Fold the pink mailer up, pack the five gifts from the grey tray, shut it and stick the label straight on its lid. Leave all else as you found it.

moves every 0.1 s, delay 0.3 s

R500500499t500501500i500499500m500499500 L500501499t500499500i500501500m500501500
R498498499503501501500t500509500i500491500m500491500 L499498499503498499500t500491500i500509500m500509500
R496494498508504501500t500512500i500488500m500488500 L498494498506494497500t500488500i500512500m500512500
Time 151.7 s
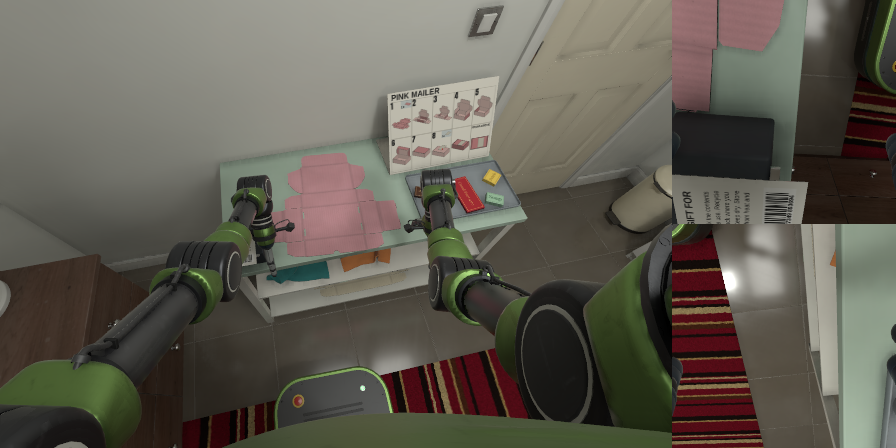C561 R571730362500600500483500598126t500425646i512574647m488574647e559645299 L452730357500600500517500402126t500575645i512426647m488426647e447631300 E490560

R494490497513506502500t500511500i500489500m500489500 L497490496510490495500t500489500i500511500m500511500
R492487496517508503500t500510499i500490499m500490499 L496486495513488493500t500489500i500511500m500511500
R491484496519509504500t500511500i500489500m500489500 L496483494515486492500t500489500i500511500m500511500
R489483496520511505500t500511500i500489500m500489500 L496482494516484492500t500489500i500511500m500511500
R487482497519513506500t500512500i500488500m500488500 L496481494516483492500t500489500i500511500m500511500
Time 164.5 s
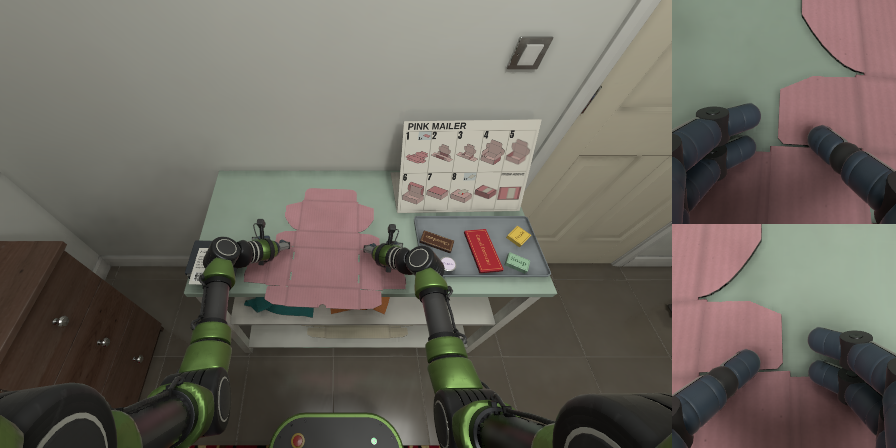C555 R538716381498574567600504500030t500476646i512523647m488523647e557657259 L454716384508574567600497492031t500524646i512477647m488475647e443655267 E500554

R507503483500498500500 L508502478m500501499
R504503490
R502499494499499500500 L503499493499499500500m500502500
R498482492496500500500m500501500 L504482492496499500500
R495463486493500501500 L506463486493499500500
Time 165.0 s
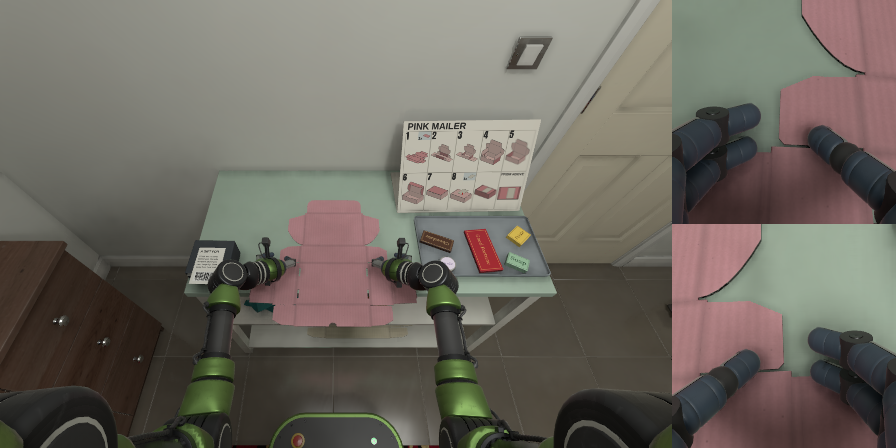C555 R543716371495574567600503503030t500476646i512523647m488524647e558658249 L459716371506574567600496496030t500524646i512477647m488476646e446658250 E500554

R491448476493500501500m500499500 L509447477494500500500
R489448469 L510448469496500500500
R491464473 L509464473m500499501
L505481484
R498495495
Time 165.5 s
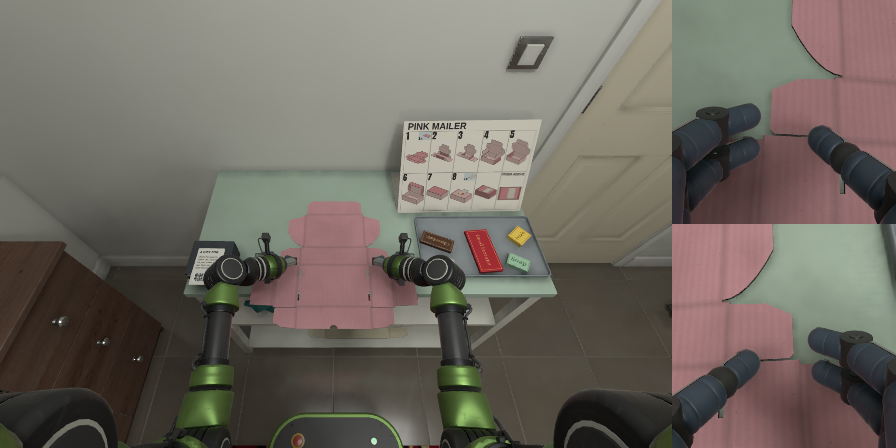C555 R541705365495578562600504503031t500476646i512523647m488524647e557658244 L461705365505578562600496497029t500524646i512477647m488478646e447658245 E500554

hold
hold
hold
hold
R478506501493502497500t500496500i500503500m500503500 L496508507494503494500t500495500i500505500m500506500
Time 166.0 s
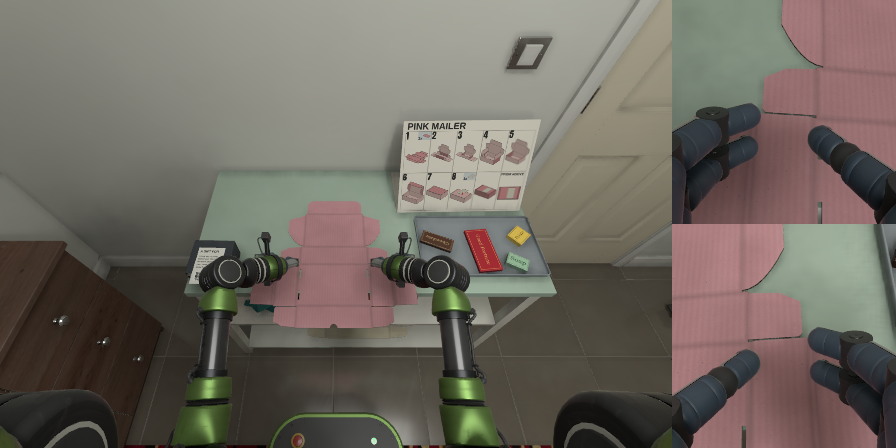C555 R539698360495579561600504503030t500476646i512523647m488524647e557658240 L463698361505579561600496497030t500524646i512477647m488477647e447658240 E500554

R457512504486503495500t500488500i500512500m500512500 L493515515489505489500t500494500i500506500
R438516507480504493500t500480500i500520500m500520500 L490520524485507485500i500506500m500507500
R434519507480504494500t500475500i500526500m500525500 L489522526483508484500t500496499i500503499m500504499
R436524504484503495500t500473500i500527500m500527500 L489522526483509484500t500490496i500508497m500509497
R443531501490502497500i500519499m500519499 L489522525483509484500t500499500i500502500m500501500
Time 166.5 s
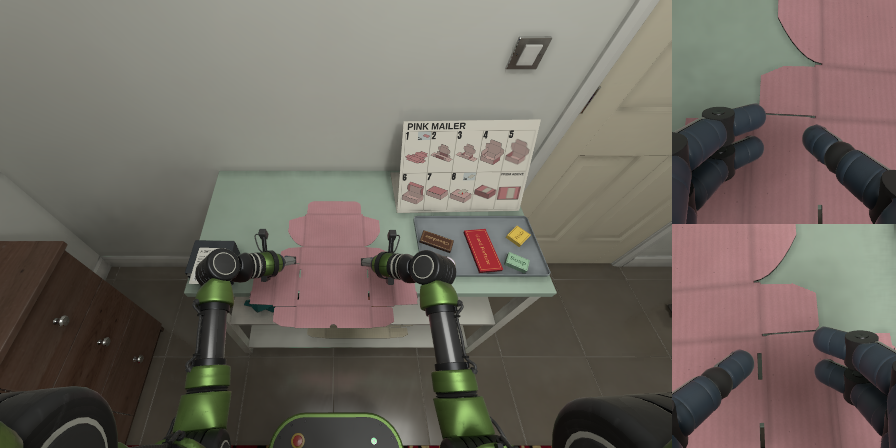C554 R531700362499584554600501501043t500469646i512529647m488530647e557658243 L462700364513582555599489494021t500520646i512481647m488481647e446658245 E500554

R462535500 L490521524483508484500t500501501
R481536500 L491519522484507485500m500497501
R495534500 L494513515488505489500
R500529500i500501500 L497506507
R501519499
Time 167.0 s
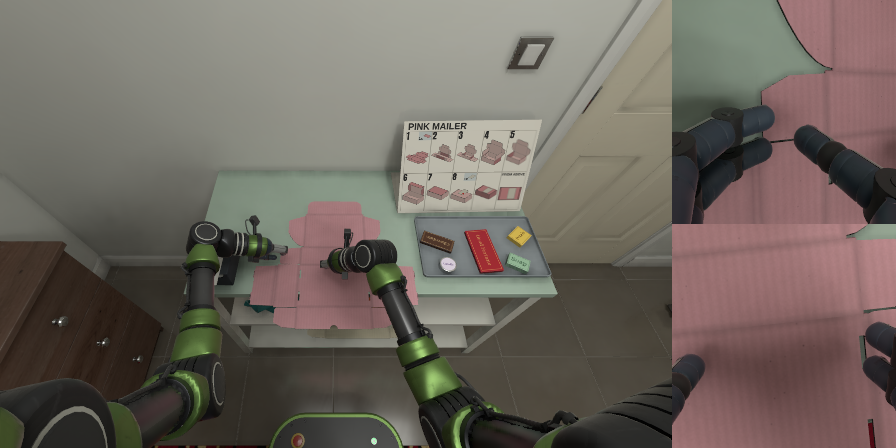C555 R509712362506593537600494497102t500440646i512559647m488559647e552657257 L459710373538587531592464488014t500516645i512485646m488485647e441653271 E500554

hold
hold
R502515497498500499500m500500501
hold
Rt500499500
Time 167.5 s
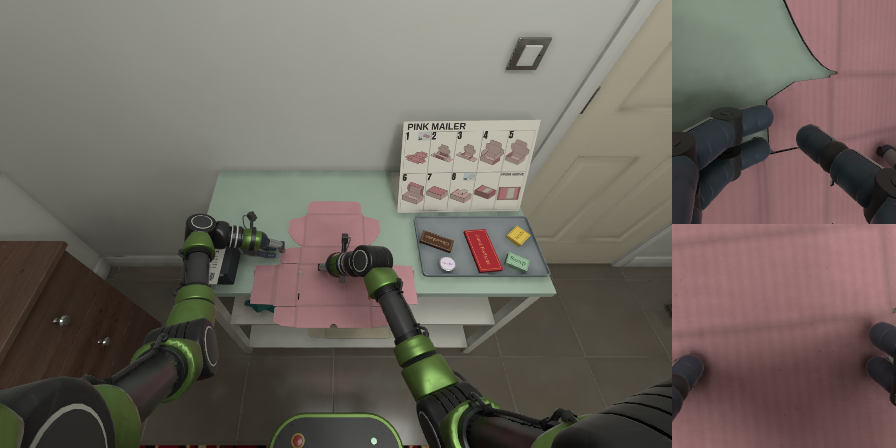C554 R508717365504592539600496498104t500439646i512560646m488560646e551656261 L457712377546586523589456488015t500517646i512485647m488484647e436647286 E500554

R503515496
Rm500499502
L501501501
Rt500498500
hold
Rm500499501
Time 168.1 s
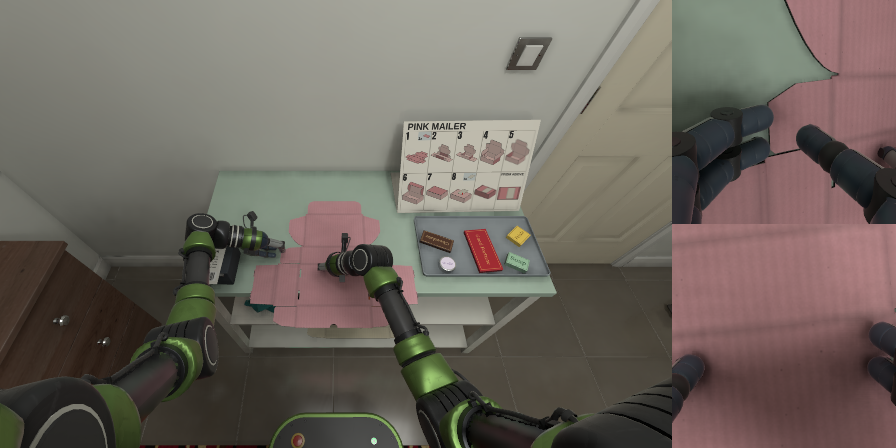C554 R508717364504592538600497498104t500440645i512560646m488561646e551656261 L457712377546586523589456488015t500517646i512485647m488484647e436647286 E500554

hold
Rt500498500m500498501
hold
Rt500497500 L501505501
L502513501
L506516501
L512512500
L515506500
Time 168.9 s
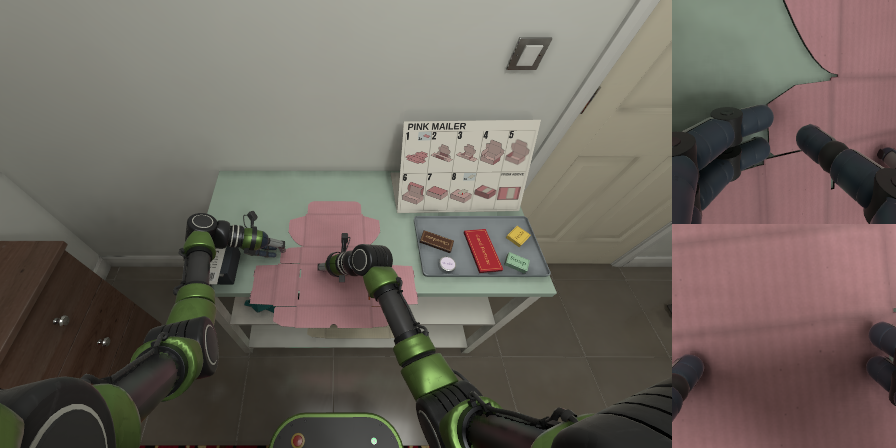C554 R508717364505592538600496498104t500439645i512560646m488560646e551656261 L457713378545586523589456488015t500517646i512485647m488484647e436647287 E500554

L512502500
L508499500
L505498500m500503500
L505495500
L504492500m500506499
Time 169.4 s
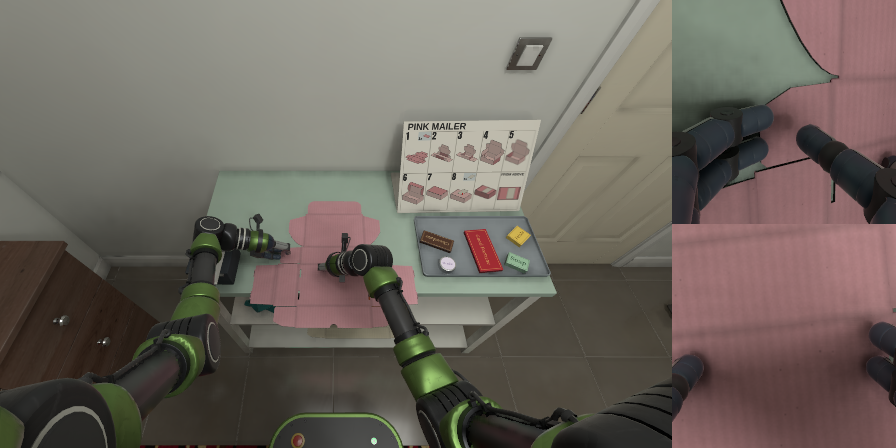C554 R508717364505592538600496497104t500439645i512560646m488560646e551656261 L461716378545586523589456488016t500517646i512485647m488482647e437647288 E500554

Rm500498502 L505489500m500508498
Rt500496500 L506487500m500510497
L508486500m500512497
L510484500m500513496
Rm500498501 L505488500502500502500m500515496
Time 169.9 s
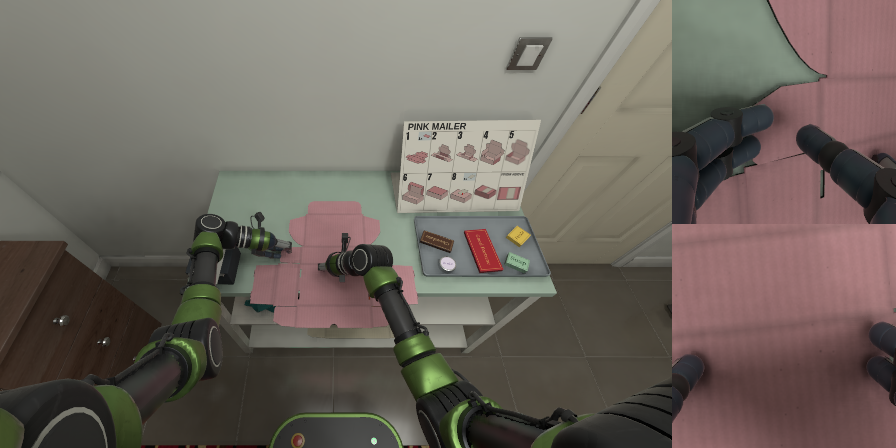C554 R508717364504592538600496498104t500440646i512560646m488560646e551656261 L462713378545586523589457488018t500517646i512485647m488478648e438648286 E500554

L494496500505498506500m500516495
L485510499506498508500m500515496
L482522499m500510497
L488526500503499503500m500497501
L498524500503498503500m500492502
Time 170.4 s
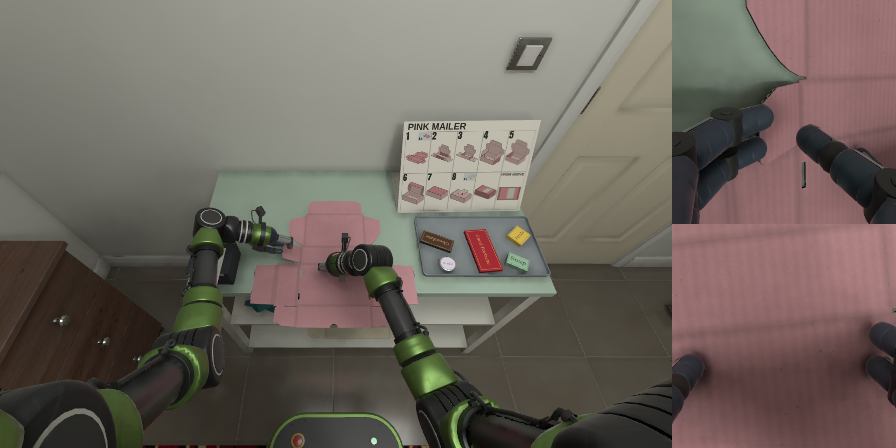C554 R508717364505592538600496497104t500439646i512560646m488560647e551656261 L463707378542587525591459488015t500517646i512485647m488485646e440649283 E500554

Rt500497499 L508517500504498504500
L516510499m500495502
Rm500499500 L521499499m500497501
L523483499
L528474499
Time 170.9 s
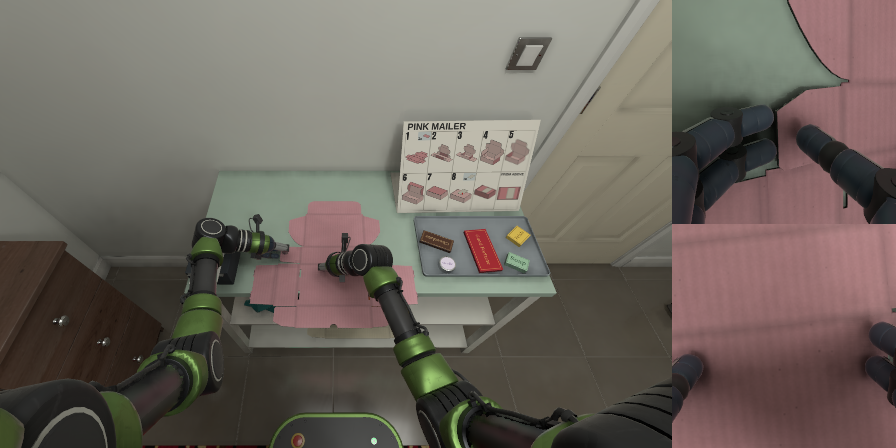C554 R508717364505592538600496497104t500439646i512560646m488560647e551656261 L459716378536588531593466488014t500517646i512485647m488487646e440650281 E500554

Rm500498501 L535470500i500506498m500508498
L542477499i500509498m500511498
Rt500495500m500497502 L549488499i500510498m500512497
Rt500494500m500497502 L549503498i500507500m500510498
Rm500497502 L543513500i500505500m500503499
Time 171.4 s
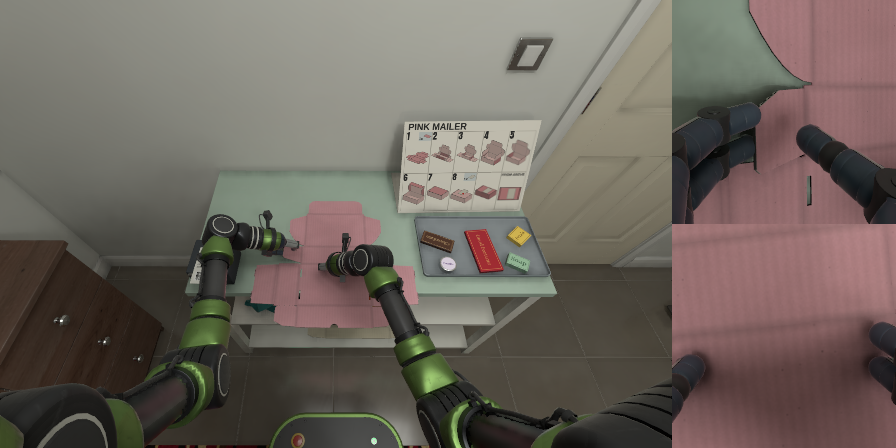C554 R508717365504592539600497497103t500440645i512560646m488561646e552656261 L468708378533588533594469488022t500517646i512478647m488477648e443652277 E500554

L533521500i500499501m500501500
L522528499i500497501m500499500
Rm500499501 L513525500
Rt500497499 L506517500m500499500
L502508500m500498500
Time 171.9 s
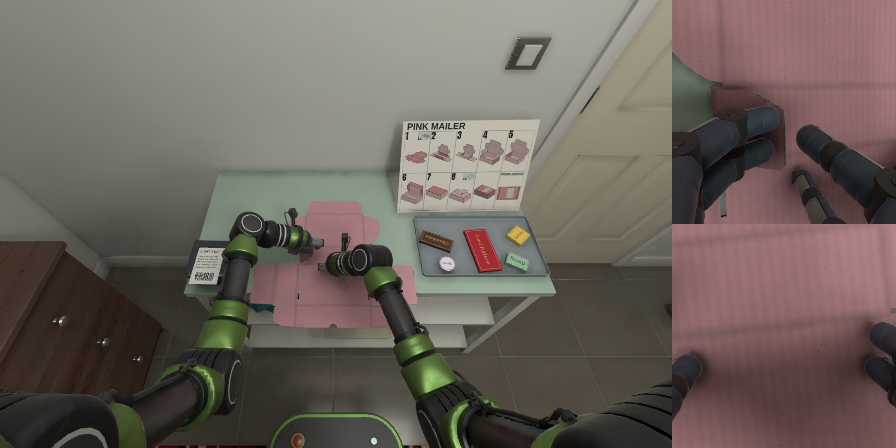C554 R508717364505592538600496497104t500438646i512560646m488559647e551656261 L485708378534589532594469488012t500517646i512488646m488487646e448652276 E500554

Rm500499501
Lm500497501
hold
Lm500497502
Rm500499501 Lm500496502
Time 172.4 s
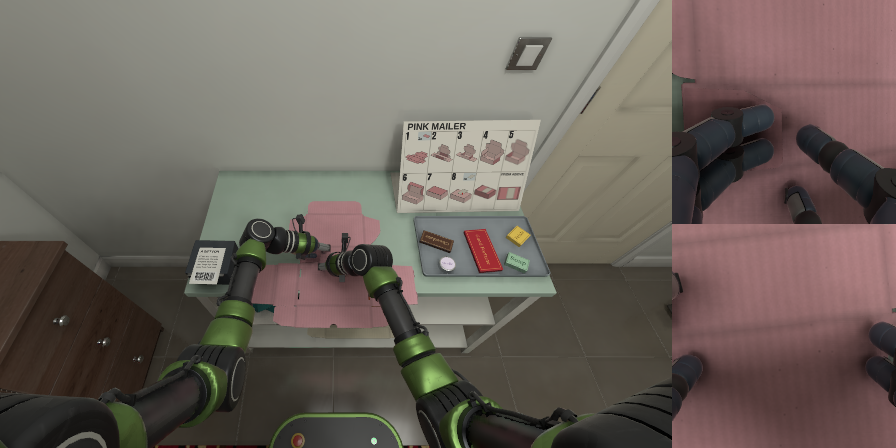C554 R508717364505592538600496497104t500439645i512560646m488560646e551656261 L488714377534588532594468488014t500517646i512485647m488487646e449652277 E500554

L499499499
L497482496504498503500m500495502
L493462492508497506500
L481452484510495508500
L470456476510495508500m500499500
Rt500497500 L461472465508496507500m500502499
L460487455507497506500t500503500i500497500m500500499
L463498447506497505500
